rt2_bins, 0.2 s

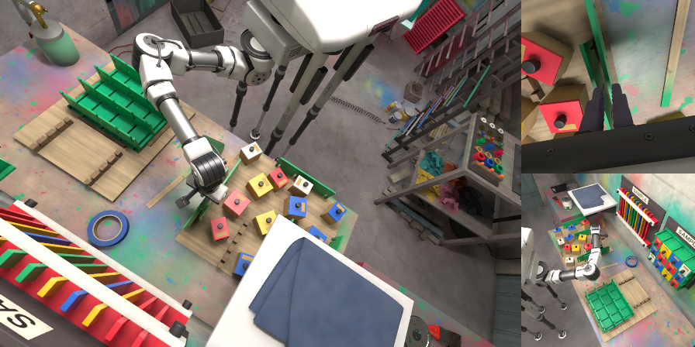R 627 296 999, 1 0 -100, 38 -93 0, 12. Base. Camera 748 466 1753, -38 -16 -91, -78 59 22

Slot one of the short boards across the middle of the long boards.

0 127 127 124 128 128 128 228 128 128 128
